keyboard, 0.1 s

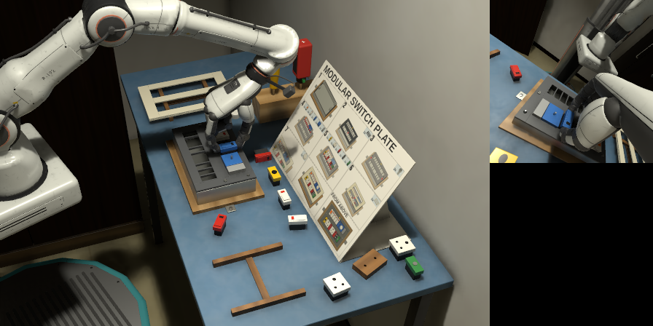R -51 1059 1238, -4 100 -2, -95 -4 -30, 23, tips 21 36 177, 22 96 178, 9 64 89, -15 60 80, -31 59 72. Base. Camera 1155, 0 67 74, 100 1 0

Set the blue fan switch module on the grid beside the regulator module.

> f3 x15
